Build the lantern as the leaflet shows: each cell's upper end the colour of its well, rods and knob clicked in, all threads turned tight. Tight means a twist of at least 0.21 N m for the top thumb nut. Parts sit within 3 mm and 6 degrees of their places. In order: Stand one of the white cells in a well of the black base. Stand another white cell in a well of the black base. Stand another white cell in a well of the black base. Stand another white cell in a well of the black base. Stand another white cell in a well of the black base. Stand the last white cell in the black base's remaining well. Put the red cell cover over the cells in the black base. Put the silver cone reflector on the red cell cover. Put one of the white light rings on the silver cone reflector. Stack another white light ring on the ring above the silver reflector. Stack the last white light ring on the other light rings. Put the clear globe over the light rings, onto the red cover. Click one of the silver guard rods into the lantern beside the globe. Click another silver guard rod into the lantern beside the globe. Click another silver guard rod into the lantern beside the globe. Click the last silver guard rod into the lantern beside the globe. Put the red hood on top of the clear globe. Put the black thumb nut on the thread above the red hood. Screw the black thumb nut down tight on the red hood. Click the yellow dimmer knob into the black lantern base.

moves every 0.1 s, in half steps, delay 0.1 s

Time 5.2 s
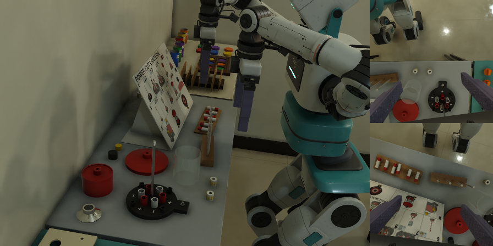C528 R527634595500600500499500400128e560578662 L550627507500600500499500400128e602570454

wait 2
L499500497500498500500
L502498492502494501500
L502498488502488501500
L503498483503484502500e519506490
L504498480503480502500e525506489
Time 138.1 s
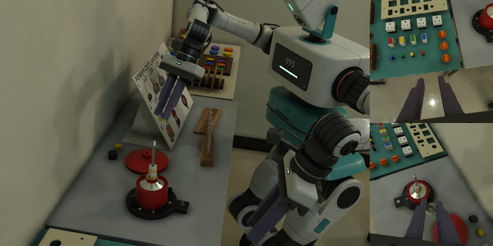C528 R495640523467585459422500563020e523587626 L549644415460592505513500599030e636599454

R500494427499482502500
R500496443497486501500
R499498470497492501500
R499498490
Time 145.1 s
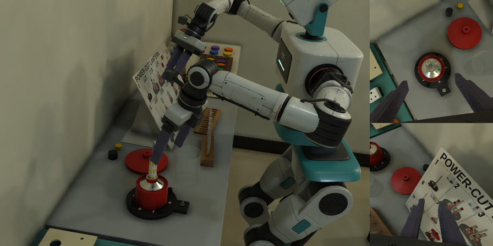C528 R497644604456584468441500581030e558590694 L503653499472595516553501585101e589602458

R534500604e571520578 L539536602505508503500
R533500605 L538538601506510506500
R534500604 L535536597507510508500
R532500598 L532538591507510508500
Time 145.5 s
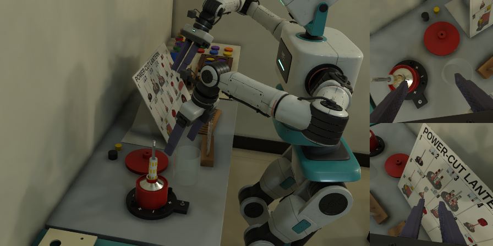C528 R505644627457584468441500581030e574595712 L512661521471594520558501581101e588602459

R527500579 L524542568506508506500
R518500558 L514544540
R509500530 L506532517
R502500508 L502516505
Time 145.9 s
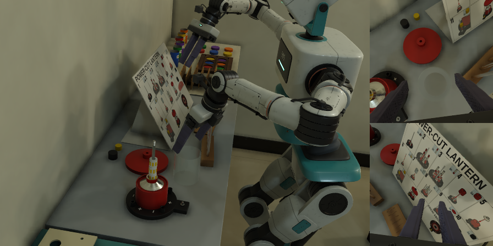C528 R511644645457584468441500581030e589601722 L517670536468592525562501578101e584603460

L500506500
L499504497
R500500500
L500500500
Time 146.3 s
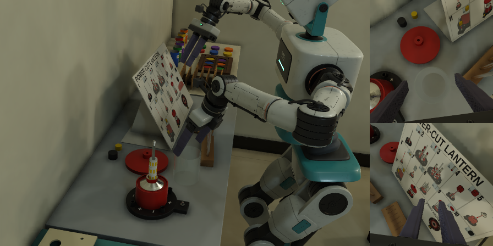C528 R511644646457585468441500581030e590601722 L517672537468592525562500578101e584604460

hold
hold
L500524500502502501500
L503546499
L501546498e497508501
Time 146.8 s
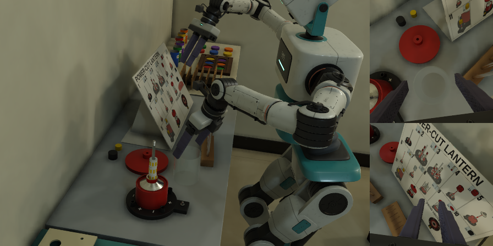C528 R511644646457585468441500581030e590601722 L517676537468591526563500578101e584605460

L500534500500500500478e494502503
L500518500
hold
L500500500
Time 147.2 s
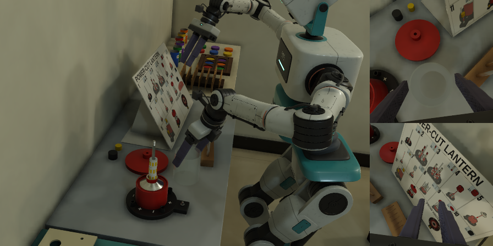C528 R511644646457585468441500581030e590601722 L518682537469591526563500578101e583606460

hold
hold
L500496500
L498474499
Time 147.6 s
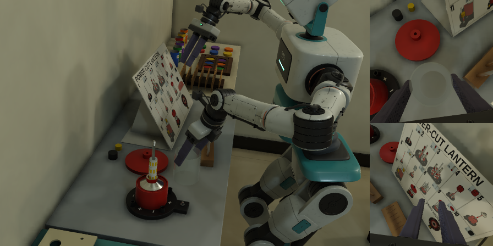C528 R511644646457585468441500581030e590601722 L518682537469591526563500578084e583606460

L497446498
L490418494
L481402489
L476394486500502500500
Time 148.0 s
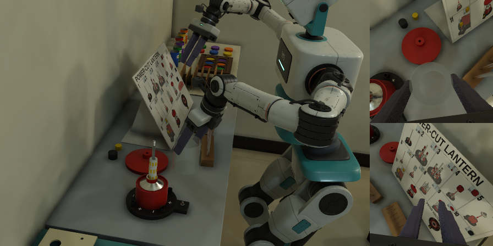C528 R511644646457585468441500581030e590601722 L516668536468591526563500578084e584604460

L474392485e499464506
L473394483e494462510
L471396477e491468511
L467406465500502500500e491472511
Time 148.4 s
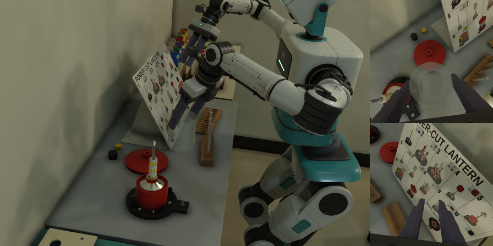C528 R511644646457585468441500581030e590601722 L510644532469591526564499577084e584597462

L463416452
L459434438
L457450428499502502500
L459468422
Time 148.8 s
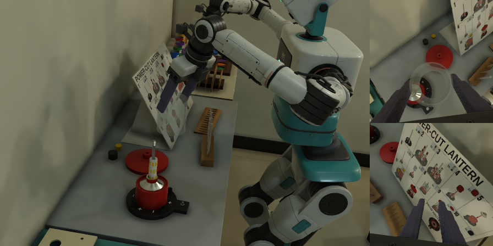C528 R511644646457585468441500581030e590601722 L502627521469591527565499576084e582592464

L461480421
L466492429
L475500443
L485500469
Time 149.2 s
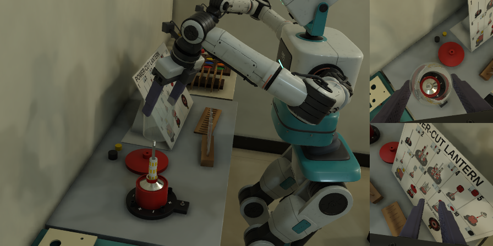C528 R511644646457585468441500581030e590601722 L494624505469591528565499576084e580592465

L496500491
L500500500
hold
L500502500500502500500
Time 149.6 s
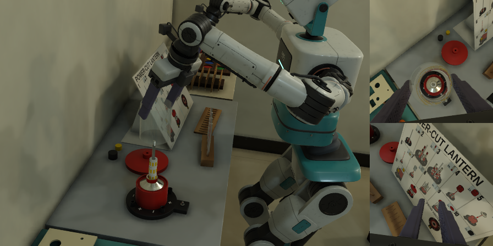C528 R511644646457585468441500581030e590601722 L493624502469591527565500576084e580592465

L498512499
L497528498
L497552498e509512491
L498572499
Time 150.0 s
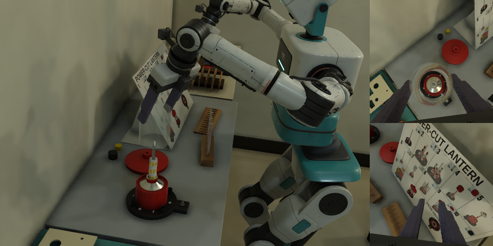C528 R511644646457585468441500581030e590601722 L492628502469591527566500575084e580593465

L500580500
L500586500
L500586500
L500582500
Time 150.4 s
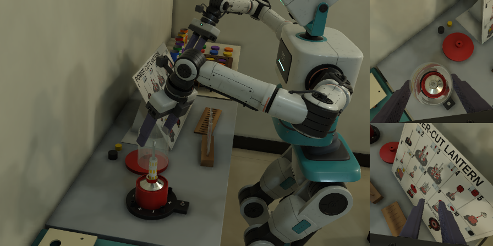C528 R511644646457585468441500581030e590601722 L492647502469591527566500575084e583599462

L501568498
L501554498
L500540500
L500528500
